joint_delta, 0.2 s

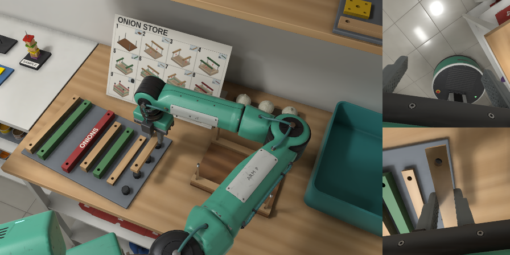R joints 91 68 -90 115 -89 91 98, 509 -358 109, -1 -1 -100, -77 -63 1, 23. L joints 101 42 -90 88 98 -98 47, 645 251 212, 0 0 -100, 0 -100 0, 110. Torso joints 614. Base. Camera -114 -180 1060, 52 -25 -81, -40 -91 2

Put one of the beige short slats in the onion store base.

R512563516507515529442477 B500500500
